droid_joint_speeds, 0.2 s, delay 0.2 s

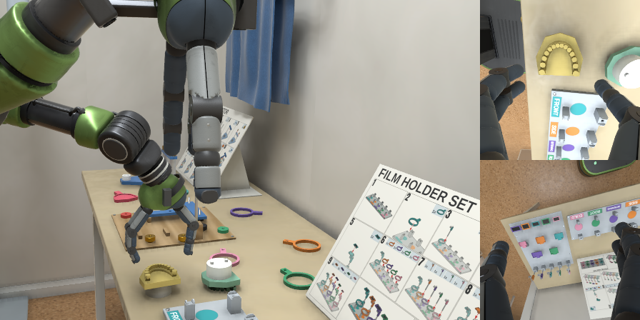R joints 38 -4 135 -35 -105 -137, 302 -471 392, 0 1 -100, 14 99 1, 126, tips 0 -75 146, 12 74 147, -12 74 147. L joints -33 -12 90 -28 -48 -132, 387 65 90, -2 0 -100, 100 1 -2, 87, tips 0 53 146, 12 -52 147, -12 -52 147. Torso joints 831. Base. Camera 192 -867 481, 34 91 -22, 94 -35 3

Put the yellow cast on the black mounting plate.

[0.00, 0.00, 0.00, 0.00, 0.00, 0.00, 0.00, 0.000, 0.000, 0.000, 0.000, 0.000, 0.000, 0.000, 0.000, 0.000, 0.00, 0.07, -0.28, -0.09, 0.19, 0.14, 0.30, 0.000, 0.000, 0.000, 0.000, 0.000, 0.000, 0.000, 0.000, 0.000, 0.000, 0.000, 0.000, 0.00]
